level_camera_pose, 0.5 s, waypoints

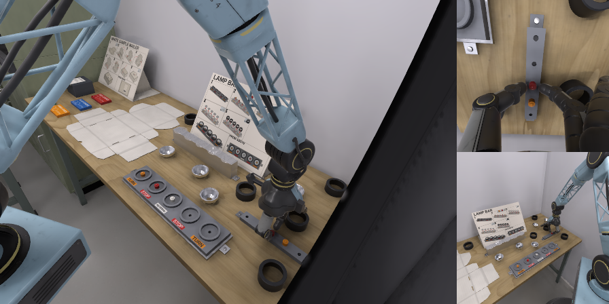R 151 597 472, 1 100 1, 68 -1 74, 22, tips 0 -24 175, 30 123 159, 0 22 178, -30 120 161. Camera 1487, 2 58 82, 100 -4 0
R538649368501600501568499574022t500500500i500500500m500500500r500500500

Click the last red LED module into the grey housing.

R538650368501600501568499574000t500506501i500502498m500492500r500505495
